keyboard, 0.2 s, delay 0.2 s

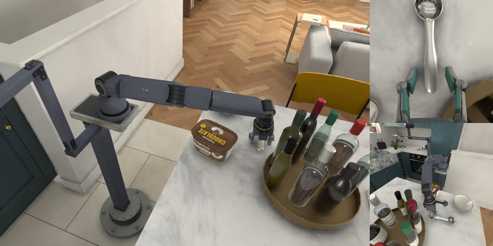R 325 723 678, 19 95 24, 97 -14 -20, 56. Camera 746, 1 68 73, 100 -2 0

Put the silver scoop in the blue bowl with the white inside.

> x43
